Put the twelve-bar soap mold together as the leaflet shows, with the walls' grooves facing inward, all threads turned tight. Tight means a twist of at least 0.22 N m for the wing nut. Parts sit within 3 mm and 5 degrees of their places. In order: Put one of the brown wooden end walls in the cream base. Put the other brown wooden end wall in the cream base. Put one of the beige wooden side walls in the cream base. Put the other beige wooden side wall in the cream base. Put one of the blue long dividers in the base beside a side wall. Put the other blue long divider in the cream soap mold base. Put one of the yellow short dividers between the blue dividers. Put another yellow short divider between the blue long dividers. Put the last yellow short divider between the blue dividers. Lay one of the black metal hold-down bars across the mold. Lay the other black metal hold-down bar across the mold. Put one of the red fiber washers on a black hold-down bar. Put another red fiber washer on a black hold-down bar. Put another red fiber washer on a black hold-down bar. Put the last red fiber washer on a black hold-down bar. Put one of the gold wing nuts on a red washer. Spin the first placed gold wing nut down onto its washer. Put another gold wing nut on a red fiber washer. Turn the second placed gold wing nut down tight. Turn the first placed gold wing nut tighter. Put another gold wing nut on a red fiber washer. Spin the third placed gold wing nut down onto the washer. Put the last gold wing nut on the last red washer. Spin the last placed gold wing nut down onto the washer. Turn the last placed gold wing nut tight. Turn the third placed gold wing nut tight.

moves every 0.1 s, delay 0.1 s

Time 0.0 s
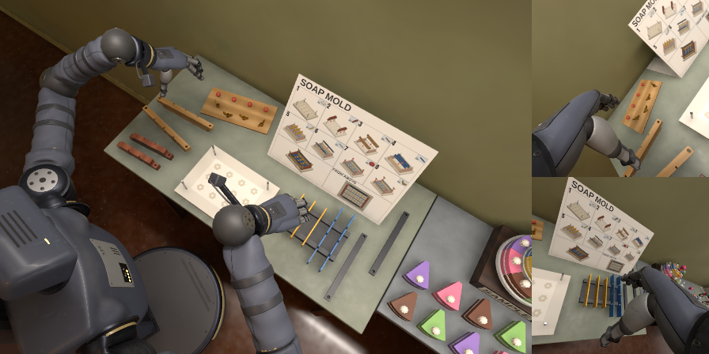C567 R511696309500600500584500554096t515488623i521606624m504606625r487607622l472604602e515672222 L445703406500600500416500446096t515512623i521394624m504394625r487393622l472396602e360701404

hold
R500499500 L500499500
R500495500e500495500 L500495500e500495500
R500490500e500490500 L500490500e500490500
R499485500e500485500 L500485499e499485500
R499482499e500482500 L499482499e500482500
R500478500e500479500 L500478500e501479500
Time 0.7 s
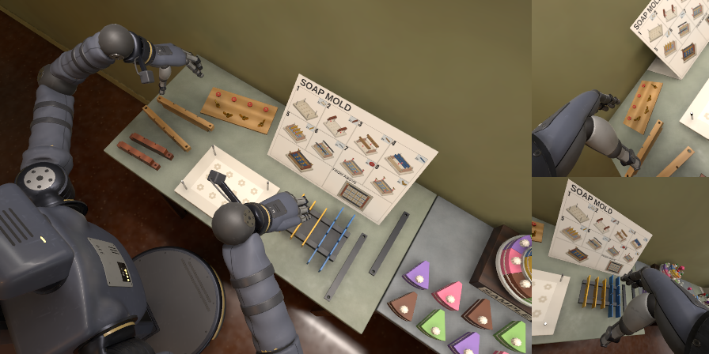C567 R511692309500600500584500554096t515488623i521606624m504606625r487607622l472604602e515668222 L445699406500600500416500446096t515512623i521394624m504394625r487393622l472396602e361698404

R500474500e499477501 L500474500e503478501
R500476500e499479501 L500476500e503480501
R500480500e500482500 L500481500e501483500
R500483500e501482500 L500483500e499482500
R500480500e500479499 L500480500e499479500
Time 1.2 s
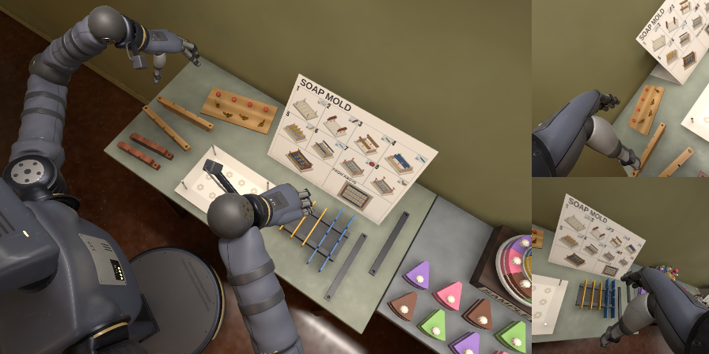C567 R511680309500600500584500554096t515488623i521606624m504606625r487607622l472604602e515657222 L445687406500600500416500446096t515512623i521394624m504394625r487393622l472396602e362687405

R500480499e500480499 L500479500e500479500
R500481499e500481500 L500481499e500481500
R500480500e500481500 L500480499e500481500
R500481500e500481500 L500481500e499481500
R500480500e500480500 L500480501e500481500
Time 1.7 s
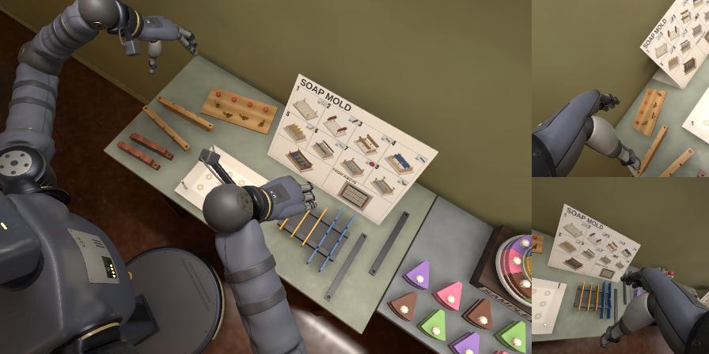C567 R511669308500600500584500554096t515488623i521606624m504606625r487607622l472604602e515646222 L445676406500600500416500446096t515512623i521394624m504394625r487393622l472396602e362676405

R500480500e500480500 L500480500e500480500
R500480500e500480500 L500480499e500480500
R500482500e500481500 L499481499e499481500
R500482500e500481500 L500481500e499481500
R500481500e500481500 L500482500e499481500
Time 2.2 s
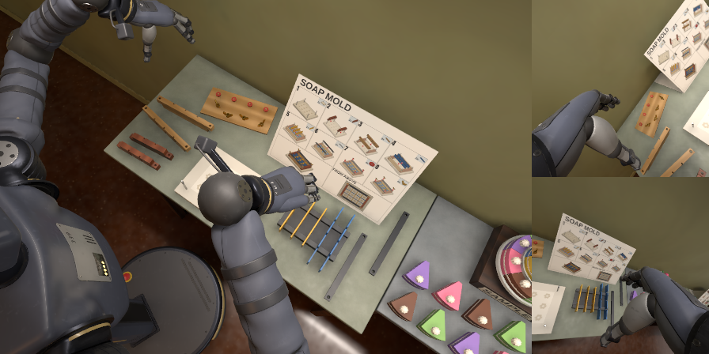C567 R511659309500600500584500554096t515488623i521606624m504606625r487607622l472604602e515636222 L445666406500600500416500446096t515512623i521394624m504394625r487393622l472396602e362666405

R500480499e500481500 L500480500e500481500
R500481499e500481500 L500481500e500481500
R500481500e500481500 L500481500e500481500
R500481500e500481500 L500481500e500481500
R500481500e500481500 L500481500e500481500
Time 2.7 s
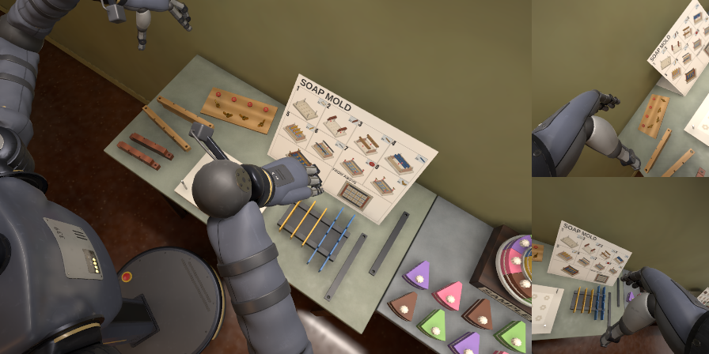C567 R512649308500600500584500554096t515488623i521606624m504606625r487607622l472604602e515626222 L445656406500600500416500446096t515512623i521394624m504394625r487393622l472396602e361655405

R500481500e500481500 L500481500e500481500
R500481500e500481500 L499481500e500481500
R499481500e500481500 L500481500e499481500
R499481500e500481500 L500481499e500481500
R500483500e501482500 L500483499e499482500
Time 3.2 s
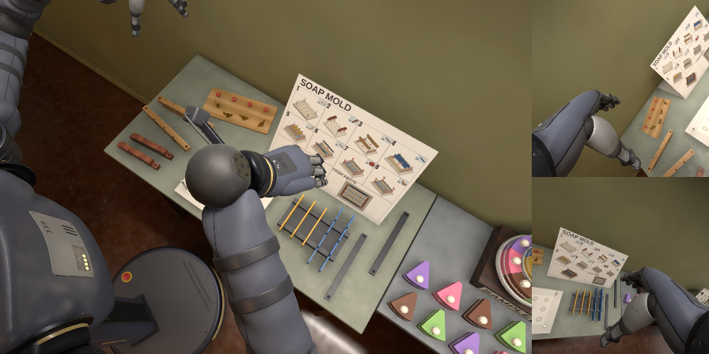C567 R511638309500600500584500554096t515488623i521606624m504606625r487607622l472604602e515613222 L445644406500600500416500446096t515512623i521394624m504394625r487393622l472396602e361643405

R500487499e501483499 L500487500e496482499
R500492499e501489499 L500492500e496487500
hold
R500499500
hold
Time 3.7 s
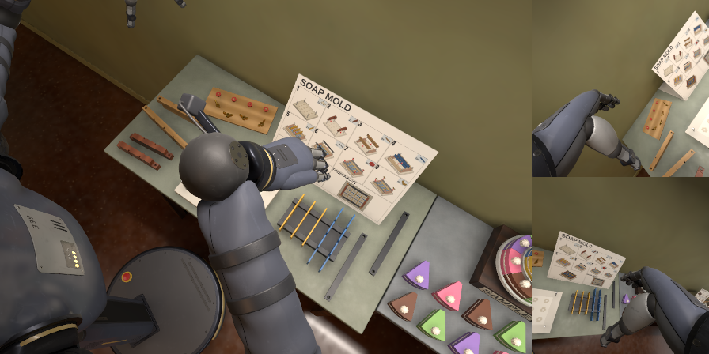C567 R511633308500600500584500554096t515488623i521606624m504606625r487607622l472604602e515609221 L445640406500600500416500446096t515512623i521394624m504394625r487393622l472396602e360638404

hold
hold
B501500501
B509500509
B524500522
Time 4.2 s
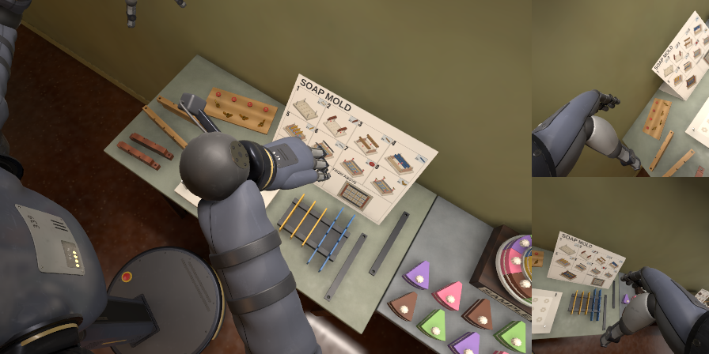C567 R511633309500600500584500555096t515488623i521606624m504606625r487607622l472604602e515609222 L445640406500600500416500446096t515512623i521394624m504394625r487393622l472396602e360638404

L502501503 B539501537
R506503508 L505503507 B548502545
B548502545
B540501536
B525501522
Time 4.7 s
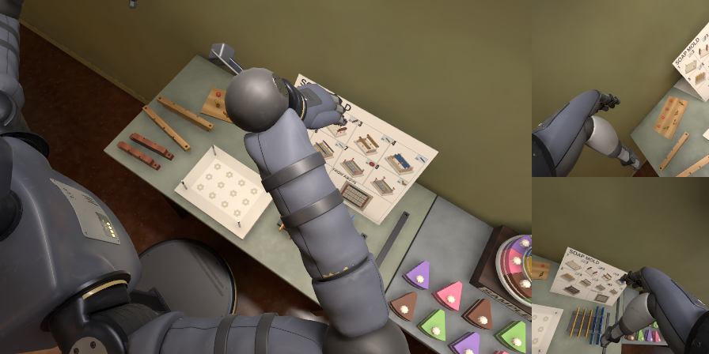C567 R523634340500600500575500566096t515488623i521606624m504606625r487607622l472604602e539609255 L444640427500600499424499435096t515512623i521394624m504394625r487393622l472396602e358638412

hold
R491495486 L492494487
hold
hold
hold
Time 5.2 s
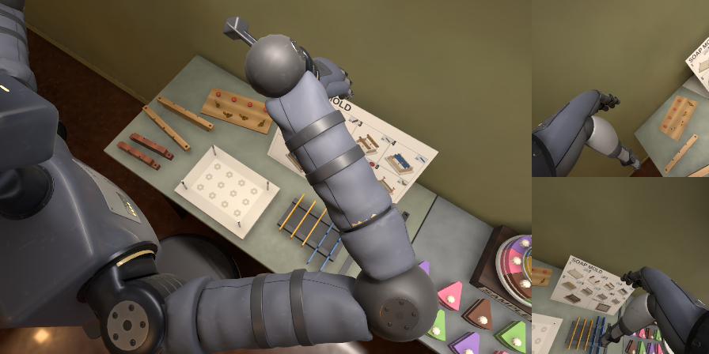C567 R523633343500600500574500568096t515488623i521606624m504606625r487607622l472604602e542608258 L442639428500600500426500433096t515512623i521394624m504394625r487393622l472396602e357638413

L508506510
hold
hold
hold
hold
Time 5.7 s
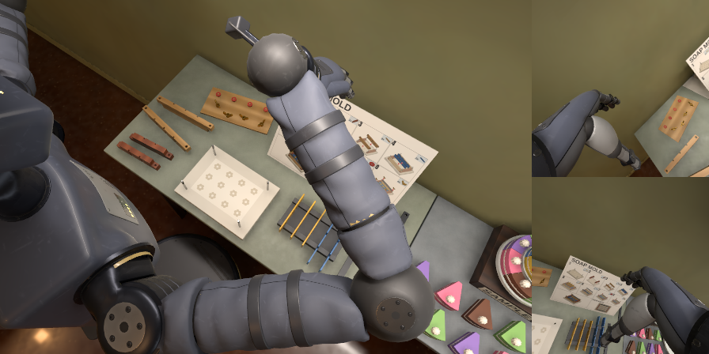C567 R525634345500600500574500568096t515488623i521606624m504606625r487607622l472604602e542609259 L443641430499600499426499433096t515512623i521394624m504394625r487393622l472396602e359638413

R498499497
Li501500500r500505501
Lm501500500r500528499l501515506
L502502502i502500500m502500500r501560478l505546502
R499499499 Lr502560452l507564478
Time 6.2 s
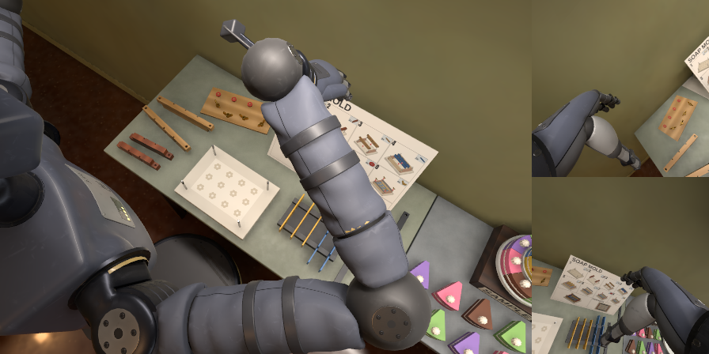C567 R524633344500600500574500568096t515488623i521606624m504606625r487607622l472604602e542609258 L442640429500600500426500433096t515512623i522395624m504394625r488401623l472398604e358638413

Lr503537447l506549454
Lr502510465l503522458
Li501500500l500502477
Lr500499497l500499493
R501499500t500506501i500494501m500493500r500493500l500495503 L501499501500501500500t500494501i500510501m500507500r500499498l501499496
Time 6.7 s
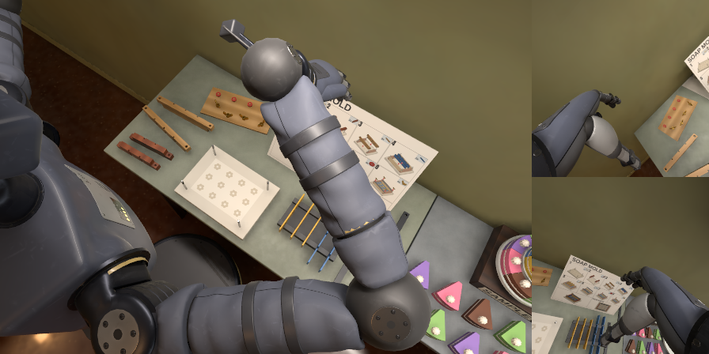C567 R523633343500600501574500568096t515488623i521606624m504606625r487607622l472604602e542609258 L442640428500600500426500433096t515512623i523394624m506394625r490460568l478462563e358638413

R501495497t500512501i500488501m500488500r500488500l500491505 L499496498500502500500t500488501i500515501m500512500
R504496491t500511501i500487501m500488500r500488500 L497495495501506499500i500514501m500512500
R509505482t500513500i500488500m500488500r500488500l501490504 L494502493501515498500t500487500i500511500m500512500
R514519474t500512500i500489500m500488500r500488500l501490503 L492512490501523498500t500487500i500511500m500512500
R518534467t500512500i500489500m500488500r500488500l501491502 L489524487502530497500t500486500i500511500m500512500
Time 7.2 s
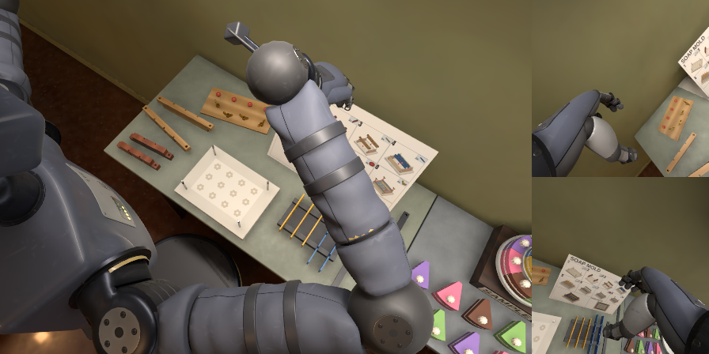C567 R525633340500600500574500568077t515501624i521591626m504593625r488593622l472595607e542610254 L441639427501600500419501442076t515500624i524411626m506407625r490459566l479461560e355638412

R521545463t500513500i500489500m500488500r500488500l500487501 L487532484502534496500t500488500i500504500m500512500
R522550461t500511500i500488500m500488500r500488500l500488500 L486537482501535495500t500496500i500505500m500505500
R521551461t500509500i500495500m500495500r500495500l500490500 L486540482500534495500t500497500m500504500
R521552462t500502500i500495500m500495500r500495500l500496500 L486543483499533494500t500496500i500504500
R521553464t500502500m500497500 L486545485499533494500t499500500i500501500
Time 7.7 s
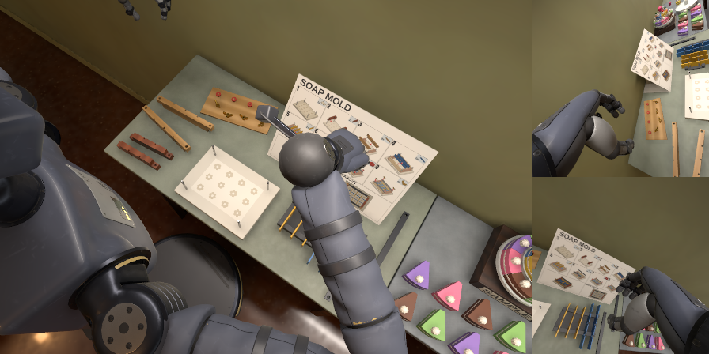C567 R536656321500600501574500568042t515518624i521575626m504575625r488575622l473576609e542625229 L435656419508600500400508497050t515486624i524422626m506421625r490459566l479461560e333630398

R520553466t500503499i500496499m500498499 L486547486499533495500t500495500i500503500m500503500
R520553466t500501500i500499500m500498500 L486548485498533496500t500501500i500499500m500501500
R519554466t500505500i500497500m500498500 L486548484498533496500i500499500
R519555466t500500501i500501500m500499500 L486548484498534496500t500502500
R518554467 L486548484497534497500
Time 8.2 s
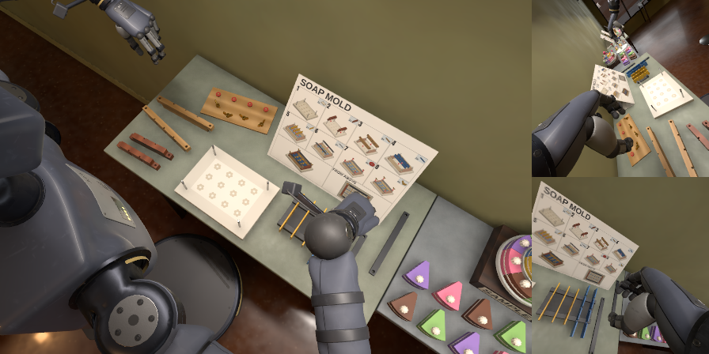C567 R548687301500600500574500568034t515522624i521571625m504572625r488573622l473575609e528635201 L427683409515598489421519558046t515484624i524423626m506423625r490459566l479461560e333631398

R516551471m500501500 L487548485497533498500
R513545477 L488549485496532498500
R510535484 L488549485496532498500
R505524491 L488549485496533499500e528535511
R502514496 L489549485496533499500
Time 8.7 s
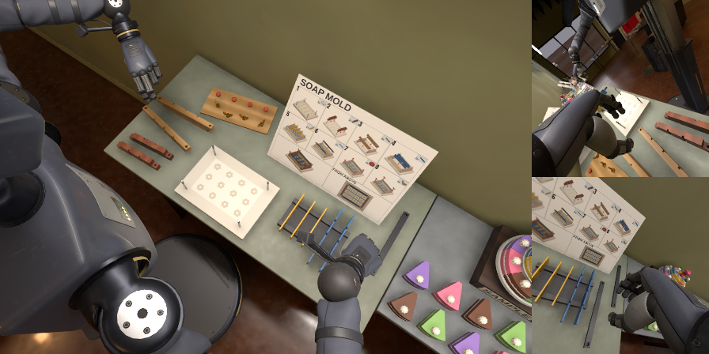C567 R555709289500600500574500568036t515521625i521572625m504572625r488573622l473575609e523636196 L420707401510596475463527589046t515484624i524423626m506423625r490459566l479461560e343646404

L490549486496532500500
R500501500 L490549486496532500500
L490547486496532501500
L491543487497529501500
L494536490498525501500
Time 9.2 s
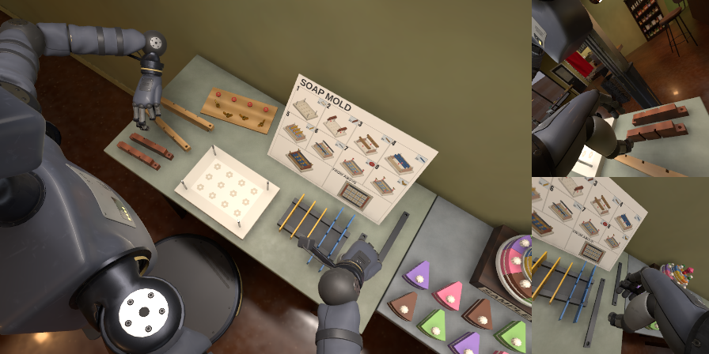C567 R555713288500600500574500568036t515521625i521573625m504572625r488573622l473575609e523636196 L414733393493594466520535592046t515484624i524423626m506423625r490459566l479461560e360665407

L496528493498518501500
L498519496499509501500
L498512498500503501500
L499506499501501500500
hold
